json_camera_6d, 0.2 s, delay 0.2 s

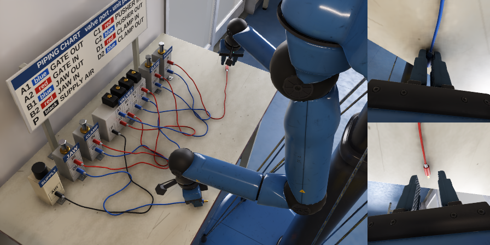R 186 -257 1498, -3 36 93, -100 -5 -1, 34. L 44 246 1133, 22 62 75, -8 -76 65, 13. Base. Camera 1030, 4 -65 -76
{"right": {"position": [0.186, -0.257, 1.498], "rotation": [-0.046, 0.931, -0.362, -0.998, -0.055, -0.013], "gripper": 0.034}, "left": {"position": [0.044, 0.246, 1.133], "rotation": [-0.973, 0.198, 0.117, -0.076, -0.757, 0.649], "gripper": 0.013}, "base": [0.000, 0.000, 0.000]}

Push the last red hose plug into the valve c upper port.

{"right": {"position": [0.190, -0.257, 1.514], "rotation": [-0.047, 0.932, -0.359, -0.999, -0.053, -0.007], "gripper": 0.034}, "left": {"position": [0.043, 0.246, 1.133], "rotation": [-0.973, 0.198, 0.117, -0.076, -0.757, 0.649], "gripper": 0.006}, "base": [0.000, 0.000, 0.000]}
